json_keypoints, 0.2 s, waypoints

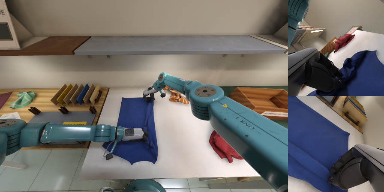R 625 -49 802, -3 -9 -100, 29 95 -10, 0, tips 15 39 124, 21 53 125, 4 53 124. L 351 -7 806, 8 -46 -88, -14 87 -47, 0, tips 15 -38 125, 22 -53 126, 3 -49 127. Base. Head -1 46. Camera 158 -2 1339, 70 -1 -72, -2 -100 0
{"right": {"points": [628.7, -37.8, 921.4, 622.0, -58.2, 802.9, 627.8, -39.1, 801.0], "thumb": [14.8, 39.3, 124.1], "index": [21.4, 53.5, 125.5], "middle": [4.1, 53.4, 123.5]}, "left": {"points": [340.9, 47.9, 912.0, 349.2, 1.3, 801.3, 352.1, -16.1, 810.6], "thumb": [15.3, -38.3, 125.4], "index": [21.5, -53.0, 126.3], "middle": [3.0, -49.5, 126.6]}, "base": [0.0, 0.0, 0.000], "head": [-0.017, 0.800]}

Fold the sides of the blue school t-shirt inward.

{"right": {"points": [630.4, -36.5, 922.8, 619.2, -66.3, 804.2, 637.3, -17.6, 801.6], "thumb": [14.8, 21.3, 124.1], "index": [20.4, 72.5, 124.5], "middle": [4.1, 70.5, 124.5]}, "left": {"points": [340.8, 48.3, 911.7, 349.1, 1.6, 801.0, 352.0, -15.8, 810.3], "thumb": [19.1, -74.0, 107.9], "index": [18.8, -29.9, 115.2], "middle": [5.4, -36.2, 119.0]}, "base": [-0.1, 0.0, 0.000]}
